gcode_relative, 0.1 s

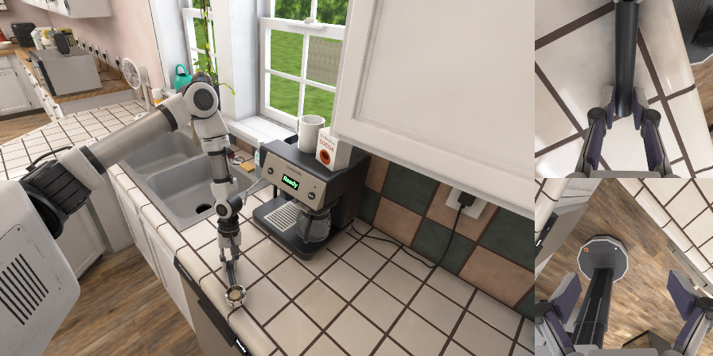R 565 -247 397, 0 0 -100, 0 -100 0, 96. L 393 387 24, -1 -25 -97, -95 -30 9, 20. Camera 540 -197 786, -3 82 -57, 100 5 1

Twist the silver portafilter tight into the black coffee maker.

T2 G91 G1 X-1.0 Y1.1 Z6.0 A0.0 B0.6 C4.4 S0.3
